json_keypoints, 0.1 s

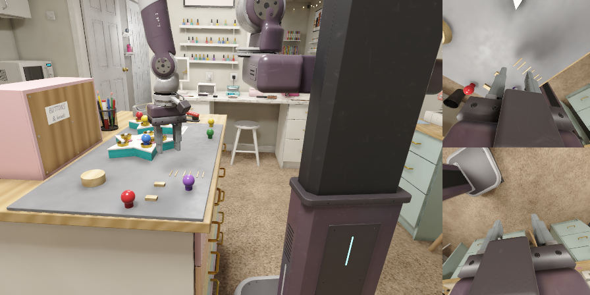R 349 -257 178, 0 0 -100, 98 -22 0, 63. L 49 430 94, 1 0 -100, 41 -91 0, 41. Base. Camera -646 351 348, 93 -10 -35, -10 -100 2
{"right": {"points": [348.8, -257.1, 298.2, 308.0, -248.2, 178.3, 389.2, -266.5, 178.2]}, "left": {"points": [47.9, 429.1, 214.0, 61.5, 401.7, 94.0, 36.4, 457.5, 94.0]}, "base": [0.0, 0.0, 0.000]}

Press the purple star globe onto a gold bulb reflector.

{"right": {"points": [348.3, -257.3, 298.2, 307.7, -248.4, 178.2, 388.8, -266.7, 178.2]}, "left": {"points": [4.1, 401.7, 204.9, 16.7, 374.2, 84.8, -8.4, 430.0, 85.0]}}
